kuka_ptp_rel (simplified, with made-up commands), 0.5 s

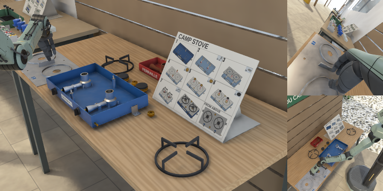R joints -48 38 64 10 -61 -26, 551 591 893, 15 3 -99, 33 94 8, 26, tips 19 33 148, 27 79 150, 5 79 150, -16 79 145. Torso joints 662. Base. Camera -81 -1112 1558, 52 71 -47, 79 -61 -6

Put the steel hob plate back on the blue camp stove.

PTP_REL {A1 -2.36, A2 6.97, A3 -14.17, A4 2.55, A5 7.18, A6 -7.07}
